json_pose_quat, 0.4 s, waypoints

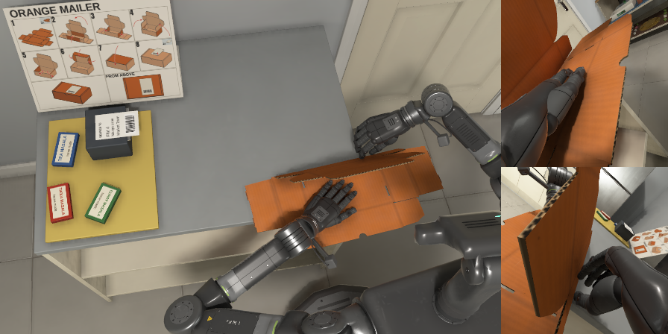R 485 -97 859, -4 27 -96, 1 96 27, 18, tips 15 32 124, 22 67 126, 4 62 125, -12 63 122, -27 64 109. L 369 46 758, 16 -25 -95, -47 83 -30, 30, tips 55 -103 75, 27 -143 96, 4 -154 100, -18 -146 97, -40 -123 85. Base. Camera 24 412 2048, 39 -15 -91, -30 -95 2
{"right": {"position": [0.485, -0.097, 0.859], "rotation": [0.022, -0.002, -0.990, -0.136], "gripper": 0.018, "thumb": [0.015, 0.032, 0.124], "index": [0.022, 0.067, 0.126], "middle": [0.004, 0.062, 0.125], "ring": [-0.012, 0.063, 0.122], "little": [-0.027, 0.064, 0.109]}, "left": {"position": [0.369, 0.046, 0.758], "rotation": [0.044, -0.254, 0.955, -0.145], "gripper": 0.030, "thumb": [0.055, -0.103, 0.075], "index": [0.027, -0.143, 0.096], "middle": [0.004, -0.154, 0.100], "ring": [-0.018, -0.146, 0.097], "little": [-0.040, -0.123, 0.085]}, "base": [0.000, 0.000, 0.000]}

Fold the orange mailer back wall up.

{"right": {"position": [0.522, -0.118, 0.853], "rotation": [0.169, -0.004, -0.934, -0.315], "gripper": 0.017, "index": [0.022, 0.064, 0.126], "middle": [0.004, 0.061, 0.125]}, "left": {"position": [0.368, 0.049, 0.747], "rotation": [0.033, -0.257, 0.959, -0.117], "gripper": 0.016, "thumb": [0.056, -0.104, 0.074], "index": [0.027, -0.139, 0.102], "middle": [0.004, -0.139, 0.116], "ring": [-0.017, -0.144, 0.099], "little": [-0.040, -0.122, 0.086]}}
